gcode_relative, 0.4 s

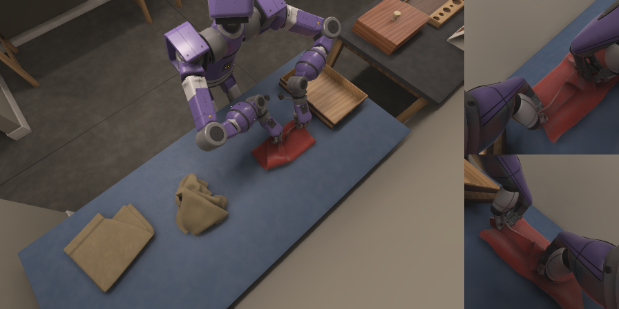R 416 -9 32, 14 2 -99, 98 13 14, 0, tips 14 47 121, 18 58 125, 3 55 123, -13 53 121. L 443 121 36, 0 0 -100, -98 21 0, 0, tips 15 -38 123, 16 -56 124, 3 -49 126, -13 -47 121. Base. Camera 698 -482 1059, -31 22 -92, 64 77 -3

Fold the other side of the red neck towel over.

T1 G91 G1 X2.4 Y-5.1 Z5.4 A-0.1 B0.3 C0.9 S0.0
T2 G91 G1 X2.7 Y-0.5 Z4.7 A0.0 B0.0 C0.6 S0.0
